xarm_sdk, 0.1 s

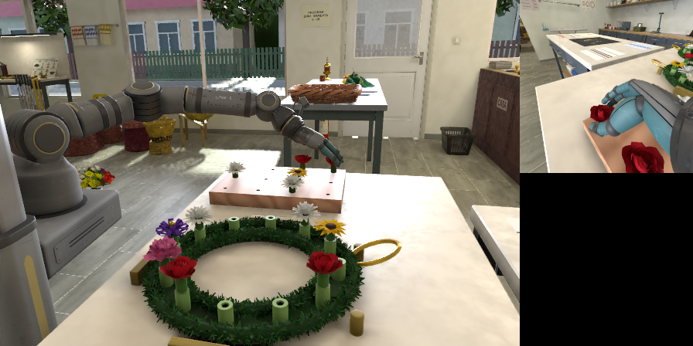R 319 -620 38, 32 -60 -73, -88 -47 0, 40, tips 13 13 105, 18 65 105, 3 67 105. Base. Camera -664 -597 317, 94 16 -31, 16 -99 -3
arm.set_servo_cartesian([318.8, -619.6, 38.4, 179.9, -43.0, -62.0])
arm.set_gripper_position(419)
arm.move_thumb(13.0, 13.5, 104.6)
arm.move_index(17.6, 64.9, 105.2)
arm.move_middle(3.5, 66.6, 105.3)
base.move(0.0, 0.0, 0.0)

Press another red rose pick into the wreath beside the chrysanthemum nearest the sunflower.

arm.set_servo_cartesian([318.4, -619.5, 60.3, 179.9, -43.0, -62.2])
arm.set_gripper_position(243)
arm.move_thumb(13.7, 23.4, 103.7)
arm.move_index(17.5, 56.0, 104.2)
arm.move_middle(3.5, 59.7, 104.2)
base.move(-0.1, 0.0, 0.0)
